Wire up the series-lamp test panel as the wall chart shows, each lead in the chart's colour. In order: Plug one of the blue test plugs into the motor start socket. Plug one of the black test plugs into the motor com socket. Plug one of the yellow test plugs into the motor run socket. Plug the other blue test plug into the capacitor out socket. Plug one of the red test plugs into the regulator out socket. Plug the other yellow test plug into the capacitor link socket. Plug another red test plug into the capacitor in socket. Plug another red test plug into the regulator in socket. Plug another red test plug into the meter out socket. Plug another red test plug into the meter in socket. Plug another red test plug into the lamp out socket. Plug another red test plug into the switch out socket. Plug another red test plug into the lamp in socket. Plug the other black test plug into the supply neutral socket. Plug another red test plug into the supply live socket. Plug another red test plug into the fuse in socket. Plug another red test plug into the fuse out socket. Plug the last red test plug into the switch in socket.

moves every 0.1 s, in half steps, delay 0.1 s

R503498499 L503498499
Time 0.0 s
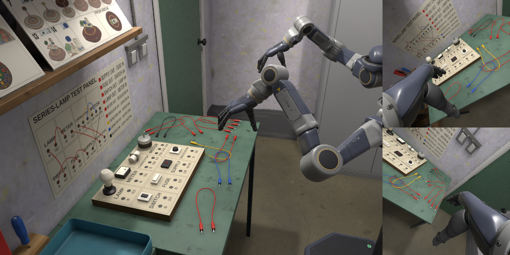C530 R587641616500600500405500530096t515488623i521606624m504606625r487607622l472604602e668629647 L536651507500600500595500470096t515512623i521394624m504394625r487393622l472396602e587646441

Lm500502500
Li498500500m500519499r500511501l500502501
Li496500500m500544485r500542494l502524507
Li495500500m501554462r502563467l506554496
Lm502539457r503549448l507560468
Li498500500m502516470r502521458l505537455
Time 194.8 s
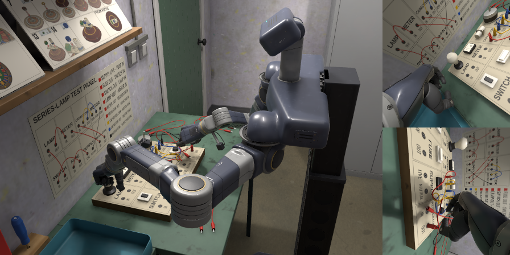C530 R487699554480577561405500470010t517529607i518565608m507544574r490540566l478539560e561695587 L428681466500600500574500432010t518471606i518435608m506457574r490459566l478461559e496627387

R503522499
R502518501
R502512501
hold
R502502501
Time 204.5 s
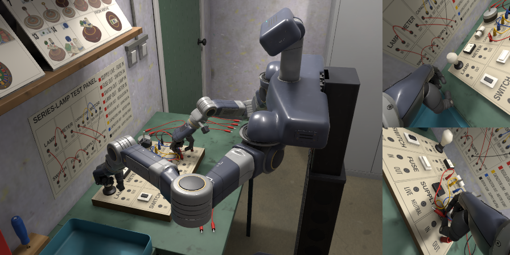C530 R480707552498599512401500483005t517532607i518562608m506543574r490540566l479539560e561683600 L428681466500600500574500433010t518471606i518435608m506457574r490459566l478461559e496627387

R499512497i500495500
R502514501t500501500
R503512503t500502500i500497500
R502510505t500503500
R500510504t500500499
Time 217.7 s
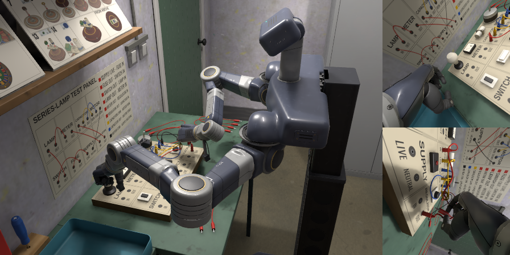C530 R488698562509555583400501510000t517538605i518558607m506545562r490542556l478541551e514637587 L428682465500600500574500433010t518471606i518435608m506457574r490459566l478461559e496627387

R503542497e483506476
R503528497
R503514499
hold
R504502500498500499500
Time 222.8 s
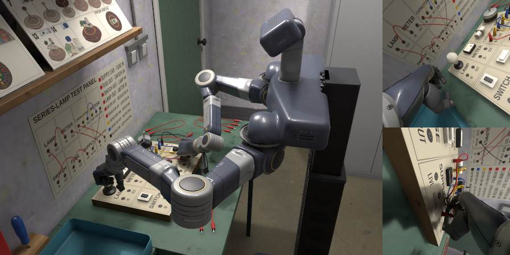C530 R488710553508569572401499512000t514538605i518559609m506545563r489543556l478541551e511639583 L428681466500600500574500432010t518471606i518435608m506457574r490459566l478461559e496627387

R502500501500500500500t503496500i500501497m500498508r500498505l501498505
Rt503492503i499506499m500500506r500498508l501498508
Rt502491503m500500504r500499507
R503496499t500494501i499506501m500500504r500500505
R501480492t500498499m500500505r500500504e496488494
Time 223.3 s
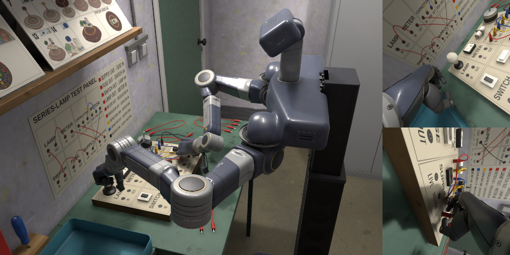C530 R488710552508569572401499512010t517529608i517565608m506544571r490540565l479539559e511639583 L428681465500600500574500433010t518471606i518435608m506457574r490459566l478461559e496627387

R495462485498500499500t500500499m500500505e490462487
R484442496494500500500i500499500m500500504r501500500e503432503
R474432516487500501500m500500501r500500499e526428532
R471438540476500501500m500500499
R470450559466500504500i500499500
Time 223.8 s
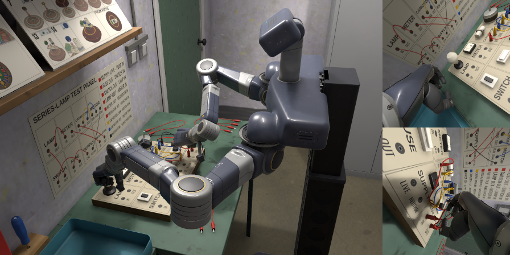C530 R482696554508576564401500511011t517529607i517566608m506543576r490540567l479539559e517624589 L428681465500600500574500432010t518471606i518435608m506457574r490459566l478461559e496627387

R472458573462500504500m500500499e612484608
R472462577459500506500
R470466583457500507500
R469468589457500507500
R471472590457500505500
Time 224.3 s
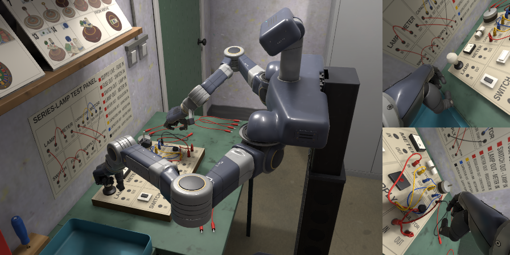C530 R473686574504595531401501511010t517529607i517565608m506543575r490540567l479539559e550624614 L428681466500600500574500432010t518471606i518435608m506457574r490459566l478461559e496627387

R474476584457500505500e593526530
R478482567464500505500
R483486549472500506500
R485488533483500504500
R491492522491500501500
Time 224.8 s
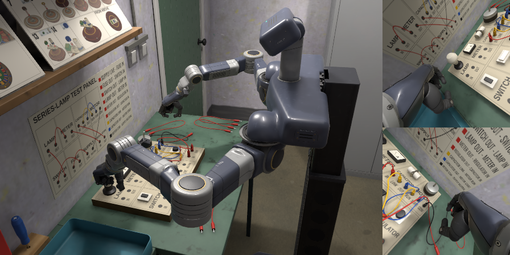C530 R467682590500600502401500511010t517529607i517565608m506543575r490540567l479539559e566631618 L428681466500600500574500433010t518471606i518435608m506457574r490459566l478461559e496627387

R496496509497500501500
hold
hold
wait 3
R501500498
hold
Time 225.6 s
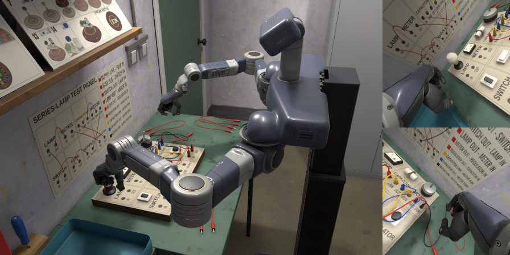C530 R466682591500600500401500511010t517529607i517565608m506543575r490540567l479539559e566631618 L428681466500600500574500432010t518471606i518435608m506457574r490459566l478461559e496627387

hold
hold
B504498500
B514491500
B526483500
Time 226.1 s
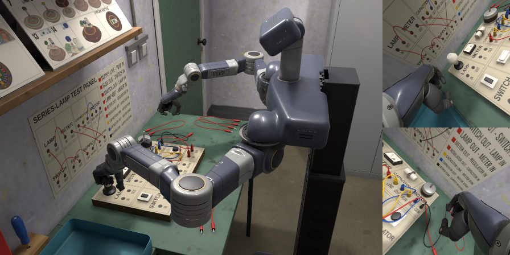C530 R465681592499600501401499511010t517529607i517565608m506543575r490540567l479539559e564631620 L427681467500600500574501433010t518471606i518435608m506457574r490459566l478461559e494627389

R495506507498500499500 B532478500
B531479500
B521486500
hold
hold
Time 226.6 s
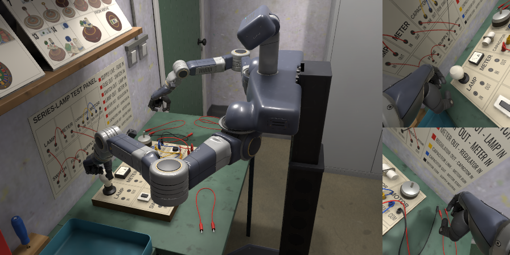C530 R454683607500600499401501511010t517529607i517565608m506543575r490540567l479539559e555631632 L415682482501600499574499432010t518471606i518435608m506457574r490459566l478461559e485627401

hold
hold
hold
hold
hold
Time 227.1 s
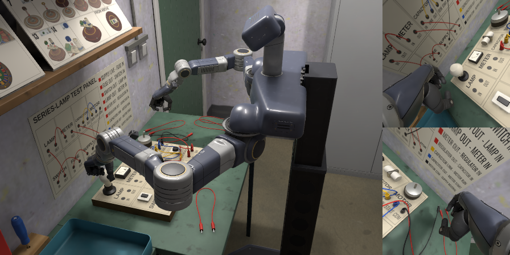C530 R455682605500600500401500511010t517529607i517565608m506543575r490540567l479539559e554631632 L416682480500600500574500432010t518471606i518435608m506457574r490459566l478461559e485627400

hold
hold
hold
R504500500500494500500
R507500498498488499500
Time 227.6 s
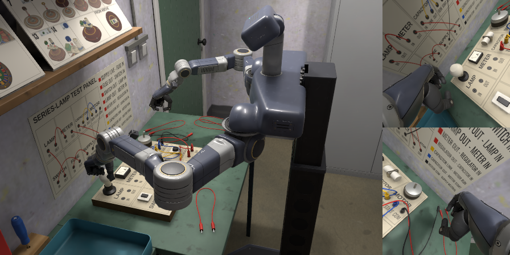C530 R456682604500600500400500509010t517529607i517565608m506543575r490540567l479539559e555632632 L417681479500600500574500433010t518471606i518435608m506457574r490459566l478461559e485627400

R511500500498480499500
R513502501500472500500
R514504501500466500500
R514506501500464500500
R512506503499464502500e504520500
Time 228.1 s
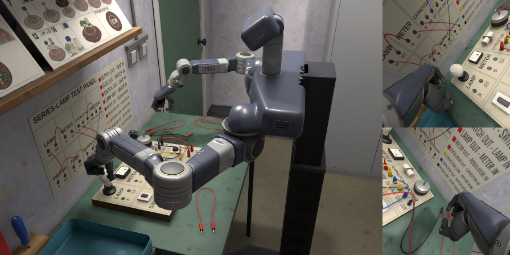C530 R458683604500600500401500483010t517529607i517565608m506543575r490540567l479539559e559637632 L417681479500600500574500433010t518471606i518435608m506457574r490459566l478461559e485627400

R512506503500464500500
R514506503500462500500
R514506501500460500500
R516508502500460500500
R516510502500458500500
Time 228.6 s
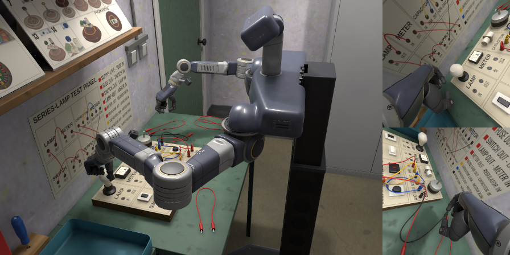C530 R462685605500600499414500449010t517529607i517565608m506543575r490540567l479539559e559644632 L417681479500600500574500433010t518471606i518435608m506457574r490459566l478461559e485627400

R516510502500456500500e484518496
R518510503500456500500e480510496
R518510503500456500500e480508496
R520512504500454500500
R522514504500452500500
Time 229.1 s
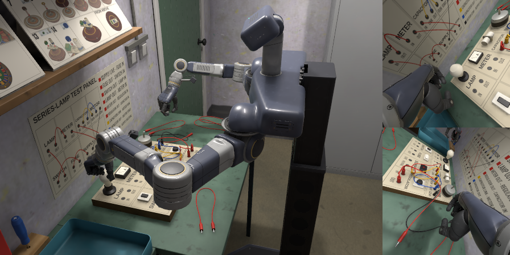C530 R466688606500600499443500418010t517529607i517565608m506543575r490540567l479539559e554648631 L417681479500600500574500433010t518471606i518435608m506457574r490459566l478461559e485627400

R521514502500452500500
R521516502500452500500
R522516504502450501500e470496495
R522516504502450501500e468494494
R523516502500450500500e469498492
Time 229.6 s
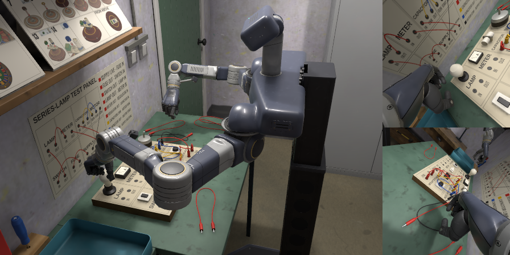C530 R472693607500600500486500401010t517529607i517565608m506543575r490540567l479539559e547649629 L417681479500600500574500433010t518471606i518435608m506457574r490459566l478461559e485627400

R523520502500450500500e469498492
R523520502500450500500e467498491
R523520502500450500500e471498491
R523522502500450500500e471496491
R520522504502450501500e471484493
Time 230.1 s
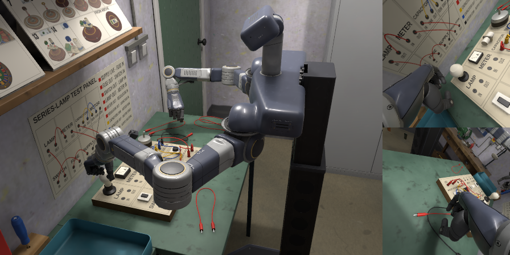C530 R477699608500600499533499406010t517529607i517565608m506543575r490540567l479539559e540648627 L417681479500600500574500433010t518471606i518435608m506457574r490459566l478461559e485627400

R521524502503450499500e474468494
R523530502501450498500e477472493
R523536502500454500500e481492493
R522544504500462500500e488510493
R520550504500472500500e490518494
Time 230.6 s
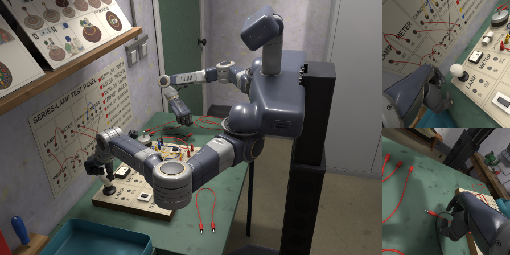C530 R483708609500600500570500428010t517529607i517565608m506543575r490540567l479539559e535645626 L417681479500600500574500433010t518471606i518435608m506457574r490459566l478461559e485627400

R514544501500486500500
R508532501
R504516500
hold
hold
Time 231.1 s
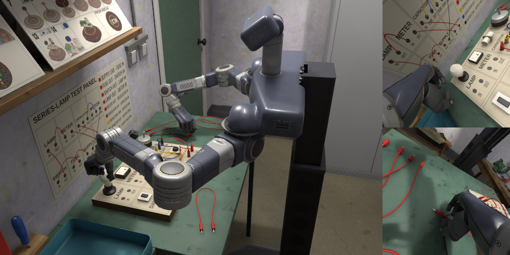C530 R485715609500600500574500433010t517529607i517565608m506543575r490540567l479539559e535648626 L417681479500600500574500433010t518471606i518435608m506457574r490459566l478461559e485627400

hold
hold
R502498501
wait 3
R504512495500502500500
R507526492500504500500
R507530492500504500500
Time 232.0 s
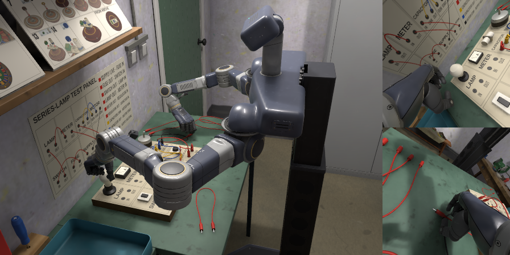C530 R485718609500600500573499432010t517529607i517565608m506543575r490540567l479539559e536650625 L417681479500600500574500433010t518471606i518435608m506457574r490459566l478461559e485627400

R503526497
R503520499
R503514499
hold
hold
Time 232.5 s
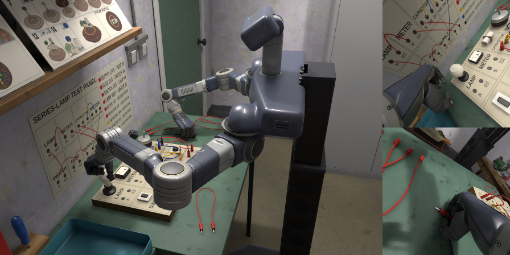C530 R486723608500600500573500431010t517529606i518565607m506543575r490540567l479539559e536652625 L417681479500600500574500433010t518471606i518435608m506457574r490459566l478461559e485627400

hold
Rt500504500i500496501
Rt500505500
Ri500495500
Ri500495500
Ri501495500
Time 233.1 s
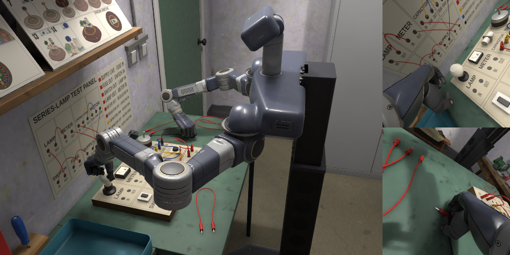C530 R486723608500600500573499431003t517534606i518560607m506543574r490540567l479539559e536653625 L417681479500600500574500433010t518471606i518435608m506457574r490459566l478461559e485627400

Rt500502500i500496501
Rt500500499i500499499
Rt501506496i501494496m500500497r500500497l500500498
Rt501512493i502489493
Rt502513493i503488493m500500497r500500497l501500497
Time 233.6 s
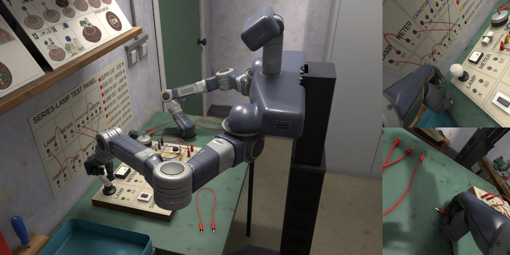C530 R486723608501600500573499431000t518535605i519557606m506543572r490540564l479539558e536653625 L417681479500600500574500433010t518471606i518435608m506457574r490459566l478461559e485627400

Rt502513494i503487494m500500497r500500497
Rm500500497r500500497l501501498
R500498500m500500497r500500497l500501498
R499482497m500500497r500500497l500500498e497488501
R498460495m500500497l500500498e494476504
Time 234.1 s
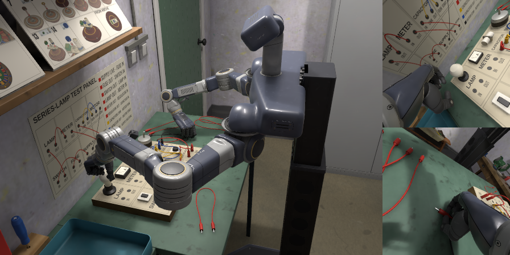C530 R485721608500600500573499431000t518536605i519556607m506544568r490540560l479540554e536652625 L417681479500600500574500433010t518471606i518435608m506457574r490459566l478461559e485627400

R492428486m500500497r500501497l500501498e498464506
R488400476499504502500e495444507
R485384468497508503500m500501498l500501498e491424505
R482380463494514504500m500501498r500501499e495414502 Le497500503
R479384460493522508500e502426501
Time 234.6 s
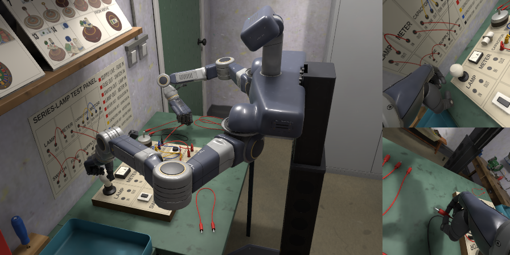C530 R481695601498600498568500427000t518536605i519556607m506544564r490541557l478541551e535634627 L417681479500600500574500433010t518471606i518435608m506457574r490459566l478461559e485627400

R477392459492530510500e512452503
R476404456491536512500r500501499l500501500e516470504
R474414456490538515500e526472506
R473426453489542517500e525488508
R474440451491544518500e527496508
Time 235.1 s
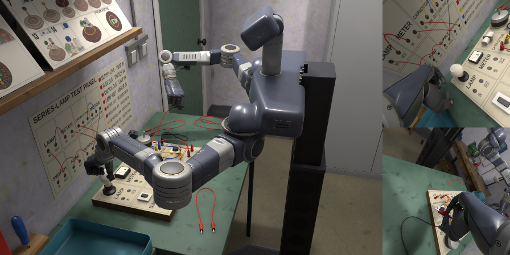C530 R473670589484599493540500408000t518536605i519556607m507545563r490542556l478542551e541625628 L417681479500600500574500433010t518471606i518435608m506457574r490459566l478461559e485627400

R472456450493546519500e533494509
R470470450495546519500e528492506
R468484449496544520500e526498506
R468494449498542521500e513514505
R470502452501542520500
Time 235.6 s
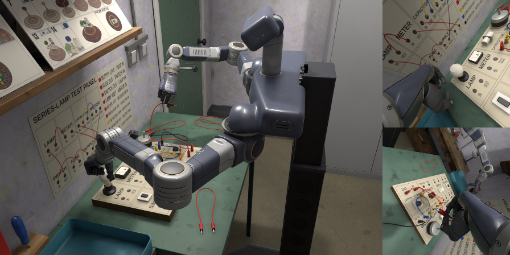C530 R464662576466594500499500400000t518536605i519556607m507545563r490542556l478542551e548624630 L417681479500600500574500433010t518471606i518435608m506457574r490459566l478461559e485627400

R470508452501540520500e502498501
R473516455503538519500e494502500
R476520458504534517500e483500495
R478522463503528514500e477496493
R480522469504524512500e471496491
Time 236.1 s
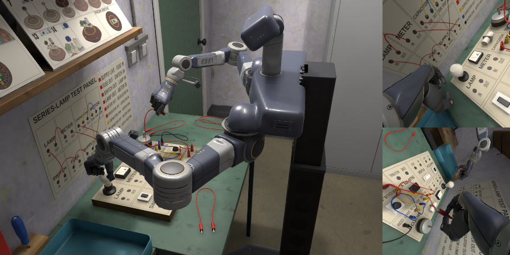C530 R455666564455588516466500406000t518536605i519556607m507545563r490542556l478542551e546622629 L417681479500600500574500433010t518471606i518435608m506457574r490459566l478461559e485627400

R485522473505522510500e469504492
R487522473505522510500e465508491
R488520476503520510500e466504489
R490518481503516508500
R489518483504516506500
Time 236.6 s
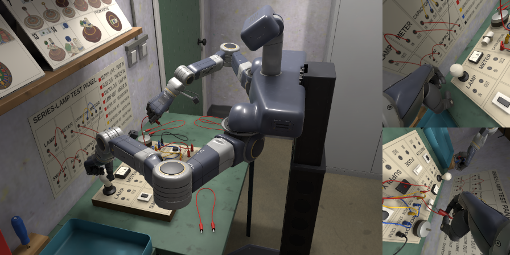C530 R451672558452583528449500414000t518536605i519556607m507545563r490542556l478542551e537623626 L417681479500600500574500433010t518471606i518435608m506457574r490459566l478461559e485626400

R490520481504516506500
R488526476505520509500
R485532473507524509500e437522469
R482536469507528509500e429524462
R481540467509530510500
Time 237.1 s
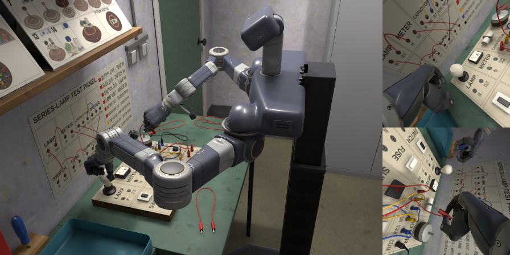C530 R446680552454578542432500426000t518536605i519556607m507545563r490542556l478542551e522627619 L417681479500600500574500433010t518471606i518435608m506457574r490459566l478461559e485627400

R478544463511534511500i503487492r499501499
R477548461513536511500
R476554458515538510500
R474560456515538510500
R476560456514534508500e440544391
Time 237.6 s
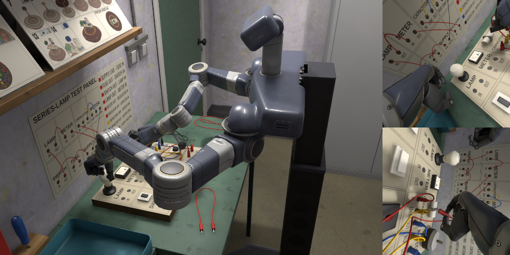C530 R440693542465568565412500453000t518536605i519556607m507545563r489543556l478542551e500639595 L417681479500600500574500433010t518471606i518435608m506457574r490459566l478461559e485627400

R479554460511528504500e457538397
R483544466509520504500e472532414
R488540470506512502500
R491528479502506501500t502515493i503486492
R497522486500502500500
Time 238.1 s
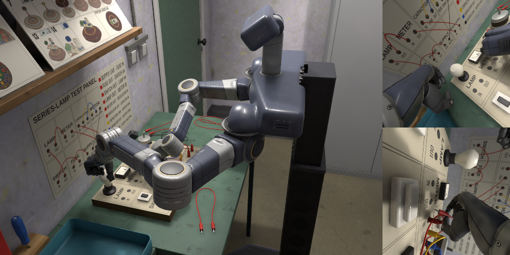C530 R435704534476561575405500469000t514536605i519556607m507545563r489543556l478542551e492647575 L417681479500600500574500432010t518471606i518435608m506457574r490459566l478461559e485626400

R499514491
R500510496
hold
hold
R498500493
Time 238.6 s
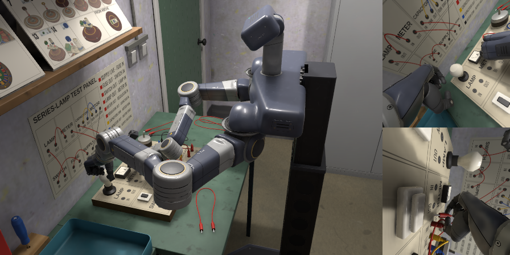C530 R435706532476561575405500469000t512536605i519555608m507545563r489543556l478542551e492648574 L417681479500600500574500433010t518471606i518435608m506457574r490459566l478461559e485627400

R492494488
R490496487
R489500489
R490504492t505516492i503485491
R492508493
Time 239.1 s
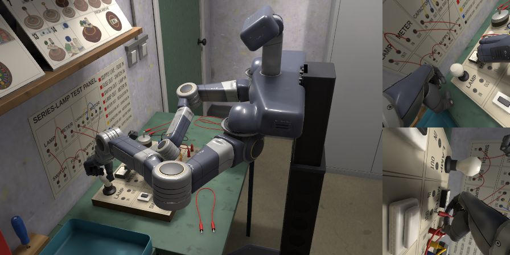C530 R431706529476562575405500469000t515536606i519555608m507545563r489543556l478542551e491648570 L417682479500600500574500433010t518471606i518435608m506457574r490459566l478461559e485626400

R496506494
R501502498
hold
hold
R504494501
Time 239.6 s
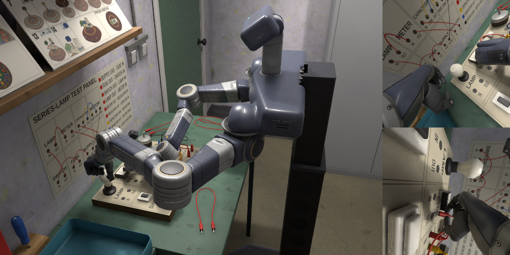C530 R431706528476562575405500469000t514536606i519556608m507545563r489543556l478542551e491649569 L417681479500600500574500432010t518471606i518435608m506457574r490459566l478461559e485626400

R506490502
R506492507
R509496510
R508500507
R506504502
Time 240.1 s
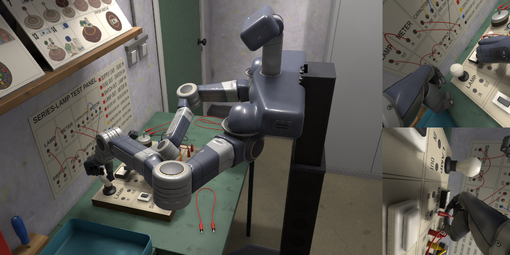C530 R432705529476562575405500469000t515536606i519556608m507545563r489543556l478542551e492649571 L417681479500600500574500433010t518471606i518435608m506457574r490459566l478461559e485626400

R506504496
R507502494
R508504497e498500493
R506506500e499498497
hold
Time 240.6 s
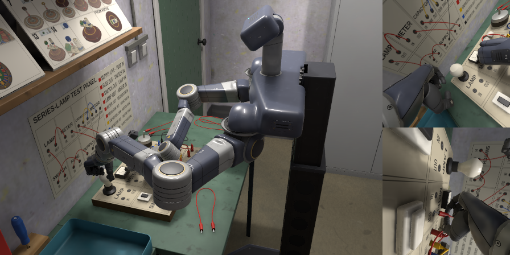C530 R433707529476561575405500469000t514536606i519556609m507545563r489543556l478542551e491649570 L417681479500600500574500433010t518471606i518435608m506457574r490459566l478461559e485626400

hold
hold
R509502495498494499500t505513493i503486491
R512500492496488499500t505512494i502488492
R514498491494484498500t504511495i502489493
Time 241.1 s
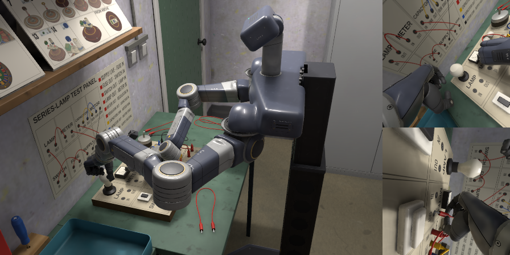C530 R433706528473563573406499466000t514536606i518556609m507545563r489543556l478542551e492648571 L417681479500600500574500433010t518471606i518435608m506457574r490459566l478461559e485627400

R515500489493482495500t504510496i502490494
R518502488493480495500t504509496
R516498491493478497500
R517498494493478497500t503509496i502491495
R519500495493480495500e508492529
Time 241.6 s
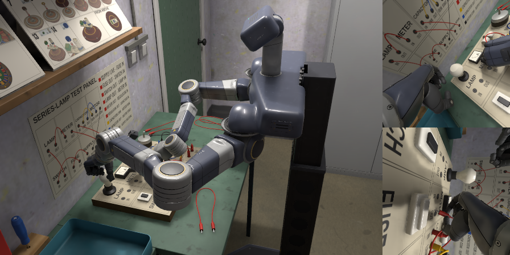C530 R436706525462568563414500449000t515536606i518556609m507545563r489543556l478542551e494647580 L417681479500600500574500433010t518471606i518435608m506457574r490459566l478461559e485627400

R515502495495486496500t503508496e504490517
Re502500505
hold
hold
R500502506506508502500t502510496i502489494
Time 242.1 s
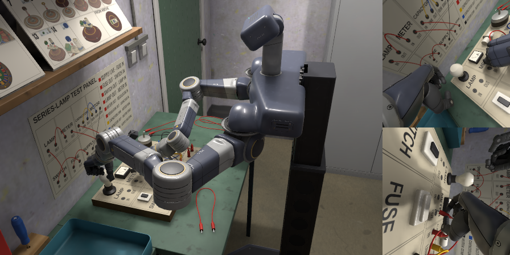C530 R437706524460570559417499444000t516536606i519557609m507545563r489543556l478542551e494646583 L417681479500600500574500433010t518471606i518435608m506457574r490459566l478461559e485626400

R495498513509516504500t502514492i503485490r500500501
R490496513510518506500t502516491i503484489
R488494515510518506500i502484489
R489498517510518506500r500500499
R489504517510518506500
